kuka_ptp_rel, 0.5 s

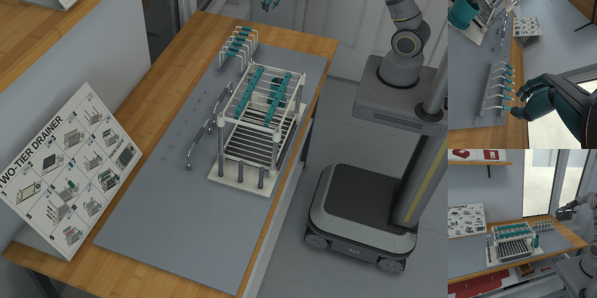R joints 12 29 -16 87 60 58 -116, 573 -98 205, 29 -7 -95, 55 83 11, 21, tips 13 23 104, 20 57 105, 5 56 105. Torso joints 577. Base. Camera 159 1435 1141, 25 -63 -74, -93 -36 0

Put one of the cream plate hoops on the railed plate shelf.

PTP_REL {A1 3.04, A2 17.59, A3 3.47, A4 -24.96, A5 -3.50, A6 11.02, A7 -8.84}
GRIP(20.6)
SET_thumb({thumb_x -0.1, thumb_y -1.4, thumb_z -0.1})
